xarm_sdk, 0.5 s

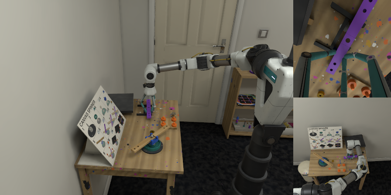R 580 -442 28, 0 0 -100, -100 -5 0, 20, tips 0 -27 199, 6 10 196, -3 10 195. Base. Camera 506 871 900, 7 -86 -50, -100 -7 0
arm.set_servo_cartesian([580.5, -441.5, 27.5, 179.8, 0.0, -86.9])
arm.set_gripper_position(95)
arm.move_thumb(0.0, -26.9, 198.6)
arm.move_index(5.8, 9.6, 195.6)
arm.move_middle(-3.1, 9.9, 195.4)
base.move(0.0, 0.0, 0.0)

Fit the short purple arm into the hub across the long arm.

arm.set_servo_cartesian([568.2, -382.8, 66.6, 180.3, -0.6, -79.3])
arm.set_gripper_position(18)
arm.move_thumb(0.0, 5.2, 187.6)
arm.move_index(-3.6, -14.2, 187.6)
arm.move_middle(5.4, -17.9, 186.5)
base.move(0.0, -0.1, 0.0)
